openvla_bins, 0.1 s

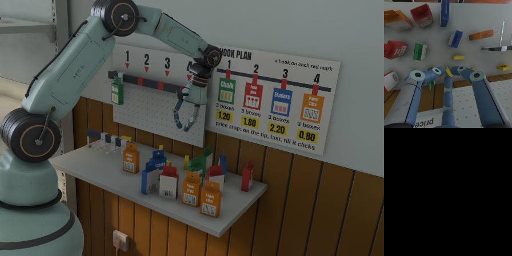R -25 -7 1306, -29 92 27, -41 -37 83, 13, tips 0 -14 147, 12 7 147, -12 7 147. Base. Camera 626, 6 -94 -34

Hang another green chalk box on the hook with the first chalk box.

139 140 121 125 115 126 23 128 128 128 128 128 128 128 128 128 128 128 128
